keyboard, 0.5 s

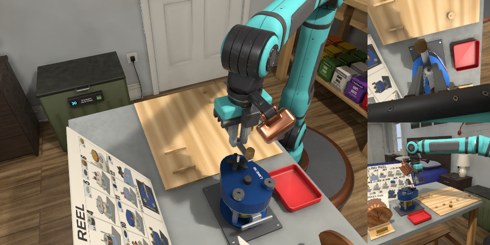R 107 471 465, 0 100 0, 94 0 34, 17. Camera 1510, -3 66 75, 100 4 0

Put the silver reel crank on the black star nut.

> d1 s11 x7
